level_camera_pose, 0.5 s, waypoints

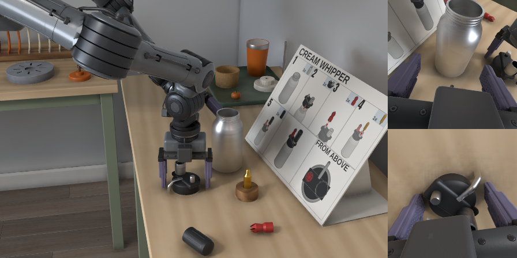R -20 682 1073, 0 100 1, -100 0 2, 94. L 37 604 1236, 59 41 -69, -76 0 -65, 94. Base. Camera 1549, 0 45 89, 100 0 0
R495670518500600501400500502094 L509651559559541431424500435094 B500500500

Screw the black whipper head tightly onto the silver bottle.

R495670518500600501400500502055
